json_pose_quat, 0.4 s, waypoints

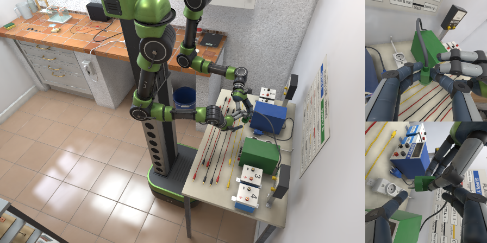R 428 -26 211, 65 70 -29, 16 25 95, 68, tips 0 -46 146, 12 40 147, -12 39 147. L 438 8 217, 58 -59 -57, -53 -80 29, 10, tips 0 13 145, 12 -14 147, -12 -14 146. Base. Camera 480 -906 1180, -28 59 -76, 92 38 -4
{"right": {"position": [0.428, -0.026, 0.211], "rotation": [0.236, 0.273, 0.756, 0.547], "gripper": 0.068, "thumb": [0.000, -0.046, 0.146], "index": [0.012, 0.040, 0.147], "middle": [-0.012, 0.039, 0.147]}, "left": {"position": [0.438, 0.008, 0.217], "rotation": [0.254, 0.865, -0.191, 0.389], "gripper": 0.010, "thumb": [0.000, 0.013, 0.145], "index": [0.012, -0.014, 0.147], "middle": [-0.012, -0.014, 0.146]}, "base": [0.000, 0.000, 0.000]}

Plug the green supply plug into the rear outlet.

{"right": {"position": [0.431, -0.072, 0.230], "rotation": [0.238, 0.277, 0.754, 0.546], "gripper": 0.065, "thumb": [0.000, -0.042, 0.146], "middle": [-0.012, 0.040, 0.147]}, "left": {"position": [0.462, 0.016, 0.197], "rotation": [0.174, 0.889, -0.143, 0.400], "gripper": 0.000, "thumb": [0.000, -0.006, 0.136], "index": [0.012, 0.002, 0.140], "middle": [-0.012, 0.002, 0.140]}}
